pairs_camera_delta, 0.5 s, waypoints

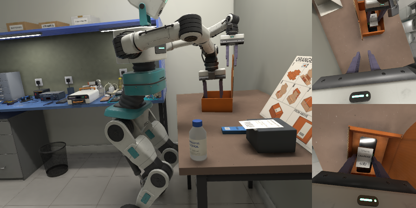R 303 -14 1119, 12 97 22, 95 -5 -32, 63. L 439 -232 1242, -2 100 -2, -95 -2 31, 30. Base. Camera 303, -8 -97 -23

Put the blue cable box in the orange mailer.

R: position x=-17 y=-69 z=-26 rotation rx=+0.2 ry=+4.3 rz=+1.3 | L: position x=+0 y=+0 z=+0 | base forward=+0 left=+0 turn_left=+0.0
